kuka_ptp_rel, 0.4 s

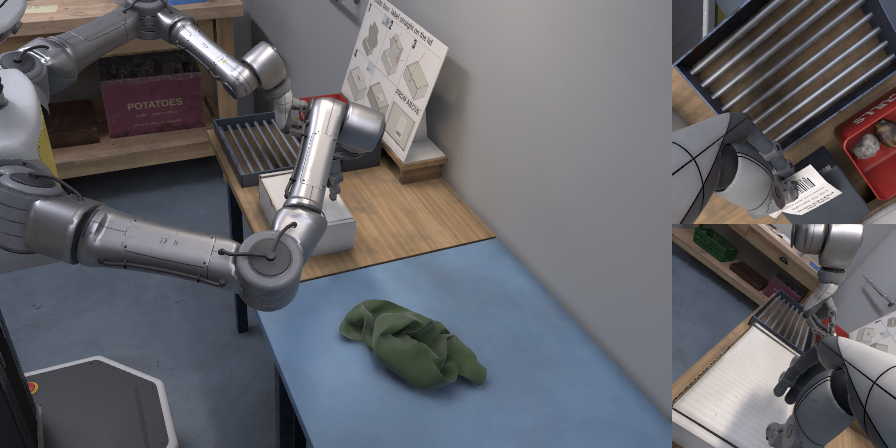R joints 68 45 -43 95 99 -78 -29, 659 -90 146, 0 1 -100, 3 100 1, 30, tips 15 28 134, 25 73 135, 7 74 135, -11 74 132. L joints 83 61 -84 111 65 -67 -105, 747 224 126, 91 0 -42, 42 0 91, 0, tips 17 -44 134, 25 -55 135, 6 -57 135, -11 -51 131. Torso joints 610. Base. Camera 211 -1155 924, 32 73 -60, 93 -37 4

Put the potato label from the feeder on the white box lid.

R: PTP_REL {A1 -0.04, A2 0.08, A3 0.02, A4 0.20, A5 -0.02, A6 0.04, A7 0.10}
R: GRIP(29.9)
L: PTP_REL {A1 0.41, A2 0.42, A3 0.24, A4 0.77, A5 0.38, A6 -0.49, A7 0.22}
